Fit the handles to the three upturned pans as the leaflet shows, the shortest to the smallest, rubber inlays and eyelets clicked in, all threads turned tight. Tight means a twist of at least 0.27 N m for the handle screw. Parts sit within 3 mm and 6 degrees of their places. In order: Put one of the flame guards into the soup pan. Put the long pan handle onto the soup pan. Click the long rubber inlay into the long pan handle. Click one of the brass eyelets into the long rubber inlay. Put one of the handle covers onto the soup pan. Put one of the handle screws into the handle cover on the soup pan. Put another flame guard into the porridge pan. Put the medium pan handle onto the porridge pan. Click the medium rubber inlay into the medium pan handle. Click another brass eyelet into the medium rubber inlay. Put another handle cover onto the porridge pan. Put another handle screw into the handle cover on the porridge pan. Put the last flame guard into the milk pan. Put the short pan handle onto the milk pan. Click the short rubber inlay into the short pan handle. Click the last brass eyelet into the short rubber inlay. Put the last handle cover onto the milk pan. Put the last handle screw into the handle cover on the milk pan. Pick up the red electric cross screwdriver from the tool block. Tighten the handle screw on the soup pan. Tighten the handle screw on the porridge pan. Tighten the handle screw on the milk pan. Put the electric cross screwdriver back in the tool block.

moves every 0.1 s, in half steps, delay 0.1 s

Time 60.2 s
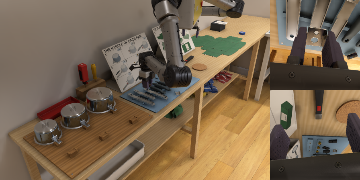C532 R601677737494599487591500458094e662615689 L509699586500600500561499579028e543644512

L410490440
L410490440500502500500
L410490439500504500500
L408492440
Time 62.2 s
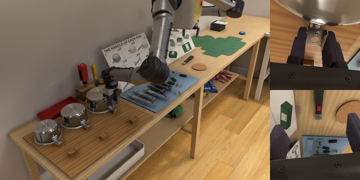C532 R601677737494599488591500458094e662615689 L462708554500600500566500576028e518632503

hold
L500502500
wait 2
L500500500
L500502500
L500504500
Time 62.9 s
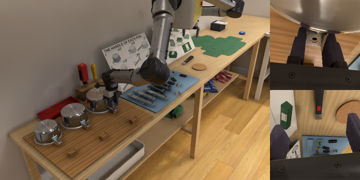C532 R601677737494599488591500458094e662615689 L462709554500600500565501576028e518632503

L500504500
L500504500
L500506500
L500506500
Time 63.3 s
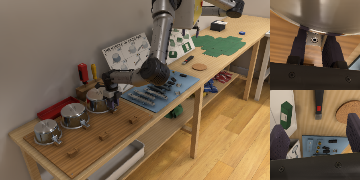C532 R601677737494599488591500458094e662615689 L463710554500600500565501576028e518633503

L500508500
L500510500
L500512500
L500512500
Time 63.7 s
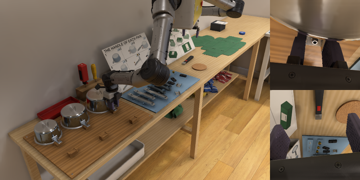C532 R601677737494599488591500458094e662615689 L462712554500600500566501576028e518634504

L500512500
L500510500
L500508500
L500506500
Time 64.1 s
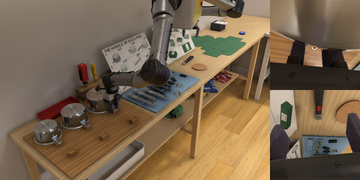C532 R601677737494599488591500458094e662615689 L463714554500600500565500576028e519635505

hold
L500500500
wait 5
L500500500500500500510
L500500500500500500509
hold
hold
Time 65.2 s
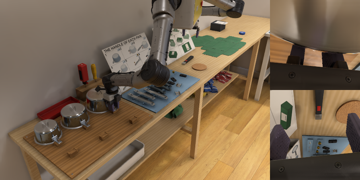C532 R601677737494599488591500458094e662615689 L462715554500600500565501576028e519635505

hold
hold
L500492500
L500478500
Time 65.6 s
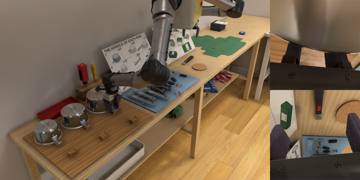C532 R601677737494599488591500458094e662615689 L462715554500600500565501576037e519635505

L502454501500500500505
L506426508
L516412524
L531422547501500498500
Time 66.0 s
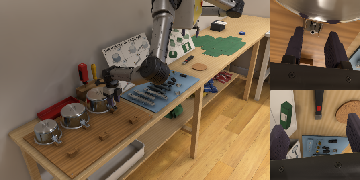C532 R601677737494599487591500458094e662615689 L463703556499600500566501576037e518630501

L548444569
L556466582
L560486590
L562502590
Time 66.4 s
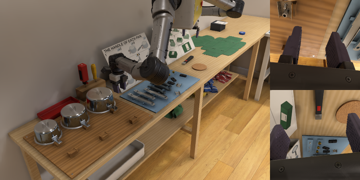C532 R601677737494599488591500458094e662615689 L473692570500600500565500576042e518631502

L561518588500498500500
L556536582
L546554567
L529568542
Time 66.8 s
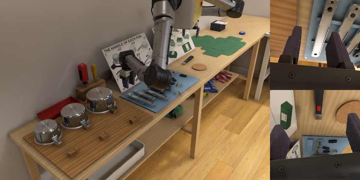C532 R601677737494599488591500458094e662615689 L486699590500600500565500576042e523648517

L514564521
L506548506
L502526501
L501510498
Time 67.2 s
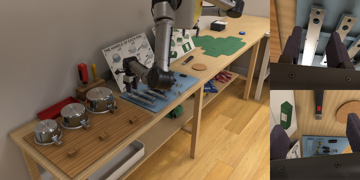C532 R601677737494599488591500458094e662615689 L488710592500600500565500576042e526651521

L500502500
hold
hold
L511504491
L526510479
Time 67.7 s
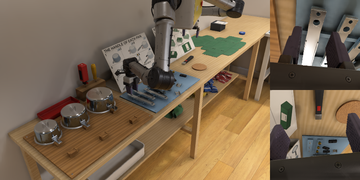C532 R601677737494599488591500458094e662615689 L489710592500600500565500576042e526651520

L540518466
L543524461
L537528470
L525528481
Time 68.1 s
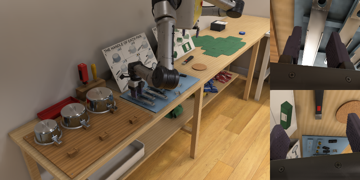C532 R601677737494599488591500458094e662615689 L497714585500600500565500576042e531647515

L511522491
L503516497
hold
hold
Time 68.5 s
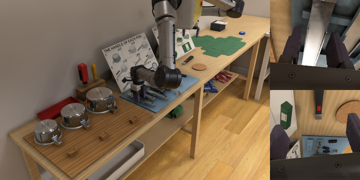C532 R601677737494599488591500458094e662615689 L499718584500600500565500576042e533646514

hold
L500500500500500500460
L500502500500500500460
L500502500500500500460
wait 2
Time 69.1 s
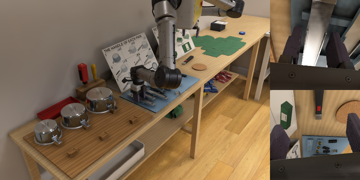C532 R601677737494599488591500458094e662615689 L499719584500600500565500576039e533646514

L498500499500500500465
hold
hold
L500500500
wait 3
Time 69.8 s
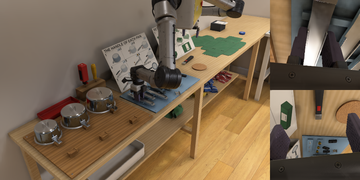C532 R601677737494599488591500458094e662615689 L499719584500600500565500576028e533646514

hold
L500484500
L501462498
L497432495
L493410487
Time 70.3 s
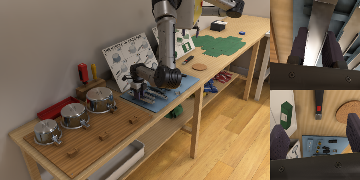C532 R601677737494599488591500458094e662615689 L499711583500600500565500576028e533644512

L480404469
L470414449
L459438429e468422440
L453460416
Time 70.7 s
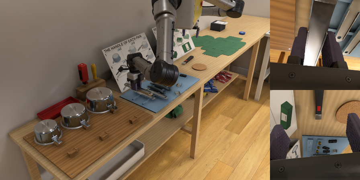C532 R601677737494599487591500458094e662615689 L494695576500600500565500576028e528635504

L447482408
L444496405500502500500
L445512407
L450526411
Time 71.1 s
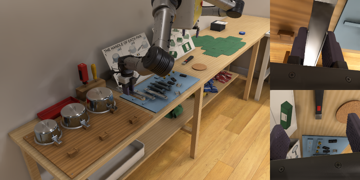C532 R601677737494599487591500458094e662615689 L482692554500600500566500576028e519611490

L461548431
L473562452
L488562479
L497550495
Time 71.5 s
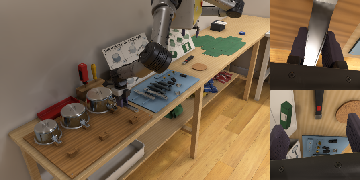C532 R601677737494599488591500458094e662615689 L476704543500600500565500576028e519612491

L500534500
L500520500
hold
hold
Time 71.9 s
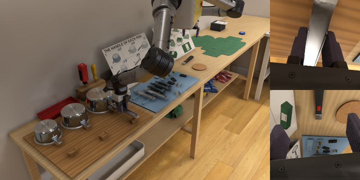C532 R601677737494599488591500458094e662615689 L476709543500600500565500576028e521617493

L500498500
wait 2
L500500500
L500504500
L500504500
L500504500
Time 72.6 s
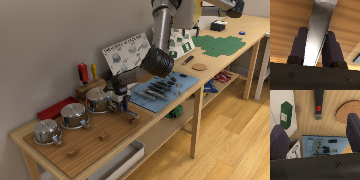C532 R601677737494599488591500458094e662615689 L476710543500600500565500576028e521617493

L500502500
L500504500
L500506500
L500510500
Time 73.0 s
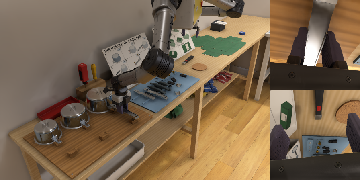C532 R601677737494599488591500458094e662615689 L476711543500600500565500576028e521618493

L500498500
hold
hold
hold
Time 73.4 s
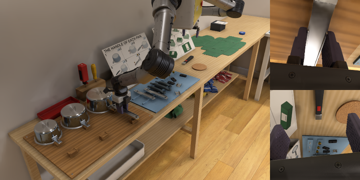C532 R601677737494599488591500458094e662615689 L476711543500600500565500576028e521618493

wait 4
L500498500
hold
hold
hold
L500502500
L500504500
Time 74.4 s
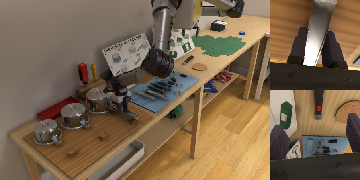C532 R601677737494599488591500458094e662615689 L476711543500600500565500576028e521619493

L500504500
L500506500
L500508500
L500510500
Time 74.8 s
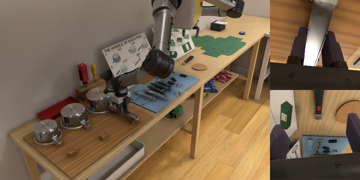C532 R601677737494599488591500458094e662615689 L476713543500600500565500576028e522620494

L498510499
L498508499
L500506500
hold
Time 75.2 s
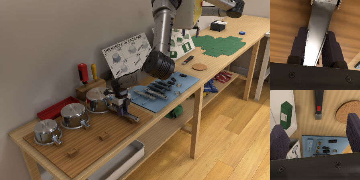C532 R601677737494599488591500458094e662615689 L476715543500600500565500576028e522621495

L500502500
hold
hold
L500500500
L500502500500502500510
L500500500500502500508
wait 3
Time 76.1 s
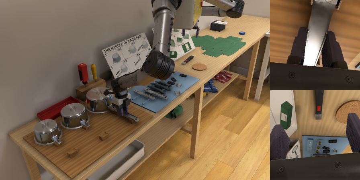C532 R601677737494599488591500458094e662615689 L476715543500600500566500575028e522621495

hold
L500498500500500500493
L500484500
L503466503
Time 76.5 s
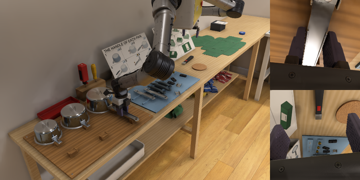C532 R601677737494599488591500458094e662615689 L476714543500600500566500575029e522620494

L518452516
L535448534
L559458554
L573472569
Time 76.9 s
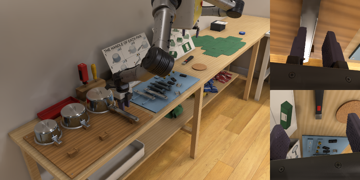C532 R601677737494599487591500458094e662615689 L481704548500600500566500575029e522616492

L581486577
L582492580
L580496579
L583498578
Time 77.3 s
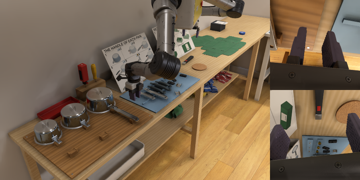C532 R601677737494599488591500458094e662615689 L495701562500600500566500575029e529623495

L583498576
L583496578
L581496577
L581498577
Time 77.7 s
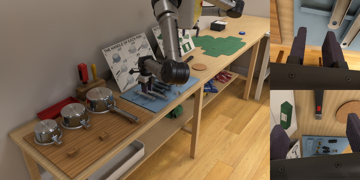C532 R601677737494599488591500458094e662615689 L515700580500600500566500575029e545639507

L583500578
L583500578
L581502577
L577508574
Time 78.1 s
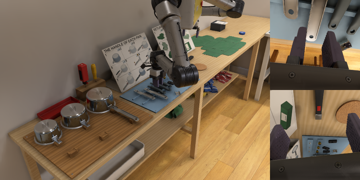C532 R601677737494599488591500458094e662615689 L530700595500600500566500575029e555646517

L566518563
L551528545
L528530523
L510526507
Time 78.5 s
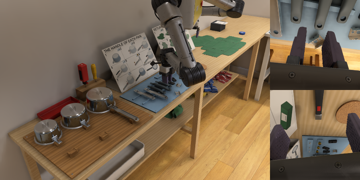C532 R601677737494599488591500458094e662615689 L544704608500600499566500575029e565651530

L500516500
L498506499
hold
hold
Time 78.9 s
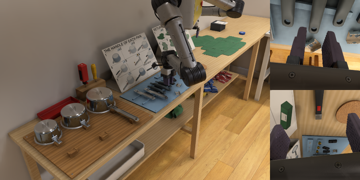C532 R601677737494599488591500458094e662615689 L545708609500600500566500575029e566652531

L486508510
L471516525
L457526539
L451532543
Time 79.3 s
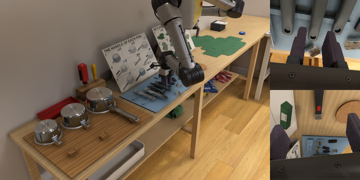C532 R601677737494599488591500458094e662615689 L540711614500600500566500575029e563656536

L460532536
L471530525
L486524512
L494518505
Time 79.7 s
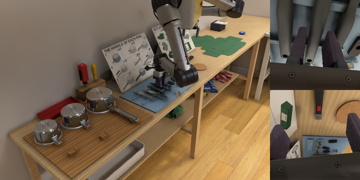C532 R601677737494599488591500458094e662615689 L534717619500600499566500575029e559660543

hold
hold
hold
L500502500500500500487
hold
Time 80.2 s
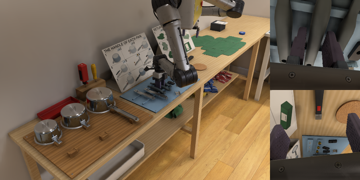C532 R601677737494599488591500458094e662615689 L533718619500600500566500575029e559660543

hold
hold
hold
L500500500500500500495
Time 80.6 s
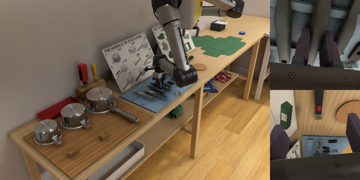C532 R601677737494599488591500458094e662615689 L533718619500600500566500575019e559660543

hold
hold
L500482500
L499464497
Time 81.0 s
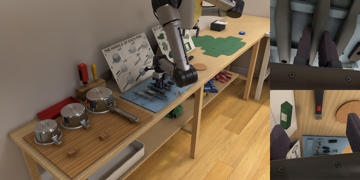C532 R601677737494599488591500458094e662615689 L533718619500600500566500575016e559660543

L492452487500500500496
L482450469500500500508
L463456443
L448468419
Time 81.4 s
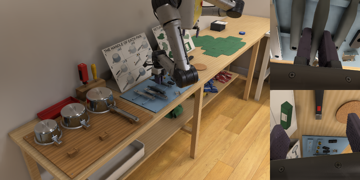C532 R601677737494599488591500458094e662615689 L529707613500600500566500575016e558658536

L439480408
L437488405
L439492406e453450416
L437492405e450444418
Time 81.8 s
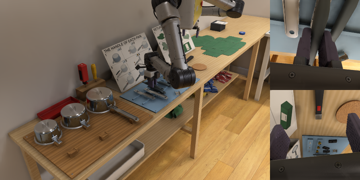C532 R601677737494599487591500458094e662615689 L517704593500600500566500575017e549649519

L437492405
L437492405
L437494405
L437494405
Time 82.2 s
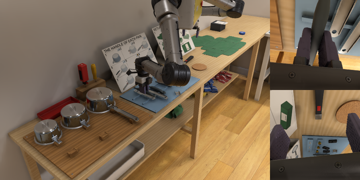C532 R601677737494599487591500458094e662615689 L505703576500600500566500575017e541638506

L437492405
L437494405
L437496405
L439502406
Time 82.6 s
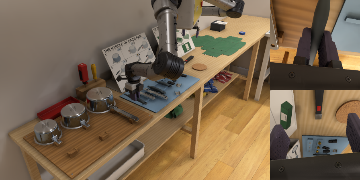C532 R601677737494599487591500458094e662615689 L492701556500600500566500575017e532622494

L446510416
L456522432
L475534461
L490540486
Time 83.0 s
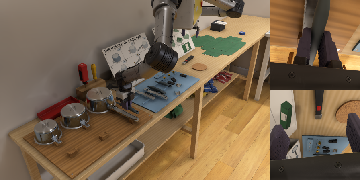C532 R601677737494599487591500458094e662615689 L481705539500600500566500575017e524610489

L500534500
L502522501
hold
L500502500
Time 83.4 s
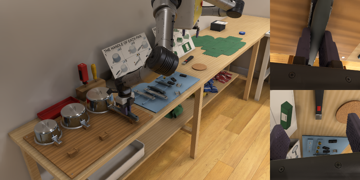C532 R601677737494599488591500458094e662615689 L481711538500600500566500575018e525615491

hold
L500500500500498500504
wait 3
L500502500500500500504
L498504499
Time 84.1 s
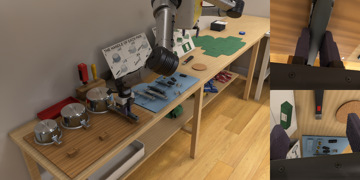C532 R601677737494599488591500458094e662615689 L481711538500600500565500576020e526615491

L498506499
L500504500
L502504501
L500504500
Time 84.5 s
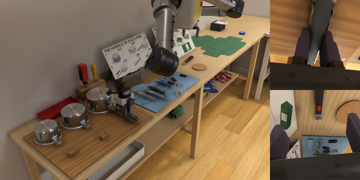C532 R601677737494599488591500458094e662615689 L481712538500600500565500576020e526616492

L500504500
L500500500
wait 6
L500498500
L500496500500502500500
L500496500
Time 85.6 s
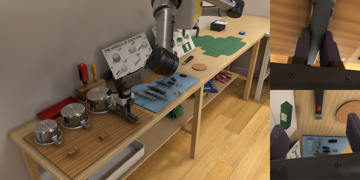C532 R601677737494599488591500458094e662615689 L481712538500600500565500576020e526616492

hold
L500500500
L500502500
L500504500
L500506500
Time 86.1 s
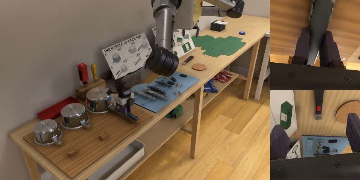C532 R601677737494599488591500458094e662615689 L481712538500600500566500575020e526616491

hold
L500502500
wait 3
L500502500500500500510
L500502500500500500506
hold
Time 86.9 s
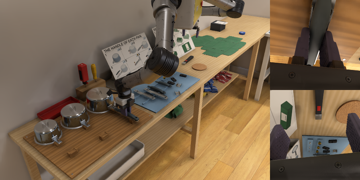C532 R601677737494599488591500458094e662615689 L481712538500600500566500575020e526616492

hold
L500498500
L500490500
L500484500
